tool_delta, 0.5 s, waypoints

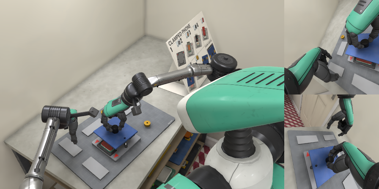R -110 703 652, 0 100 1, -100 0 0, 18, tips 15 30 124, 24 63 125, 6 63 125, -10 43 56, -22 42 51. L -250 684 610, 0 100 0, 18 0 -98, 40, tips 15 -9 124, 15 -84 125, 6 -44 74, -10 -40 66, -21 -39 60. Base. Camera 795, -1 64 77, 100 1 0

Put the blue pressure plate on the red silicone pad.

R503501512500501499485t501518494i499491497m500489496r500500500l501500500 L501500500500500500501t500500500i500500500m500500500r500500500l501500499 B500500500
